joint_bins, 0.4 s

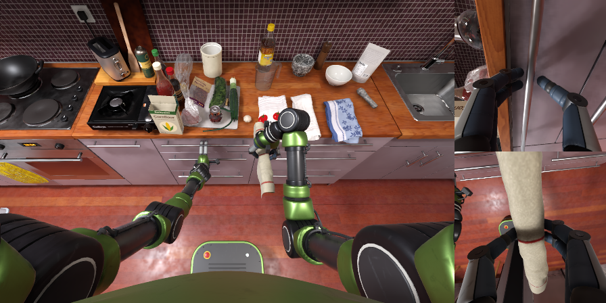R joints -3 7 113 39 -112 110, 483 -149 1033, 2 -7 -100, 0 -100 7, 33, tips 0 -26 145, 12 23 147, -12 25 147. L joints -15 14 40 -43 -15 53, 669 123 811, 99 0 -11, -11 0 -99, 21, tips 0 20 145, 12 -19 147, -12 -19 146. Torso joints 747. Base. Head 0 60. Camera 101 0 1736, 50 0 -87, 0 -100 0

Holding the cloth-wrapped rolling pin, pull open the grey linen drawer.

128 128 128 128 128 128 37 128 128 128 128 128 128 128 128 128 128 128 128 128 128 128 13 128 123 128 128 134 128 128 133 128 128 128 128 128 128 128
